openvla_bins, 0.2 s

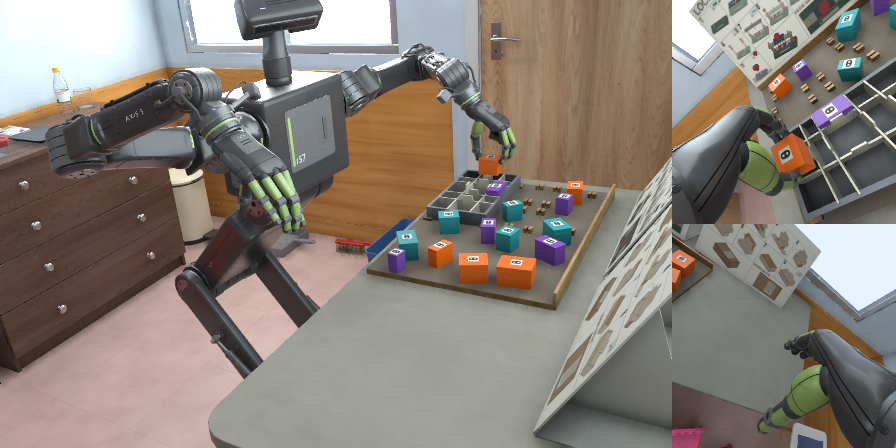R -105 -16 1051, 10 91 41, 79 18 -58, 96, tips 15 -12 123, 21 106 124, 4 106 125, -13 107 122, -28 104 102. L 384 -166 1649, 9 91 41, -85 -15 50, 45, tips 15 -16 124, 23 -76 125, 6 -76 125, -10 -42 56, -22 -42 51. Camera 658, -10 -91 -41

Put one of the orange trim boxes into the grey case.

128 128 128 128 128 128 255 128 128 128 128 128 128 128 128 128 128 128 128 128 128 128 130 141 134 128 128 128 80 128 128 128 128 128 128 128 128 128 128 128 128 128 128 128
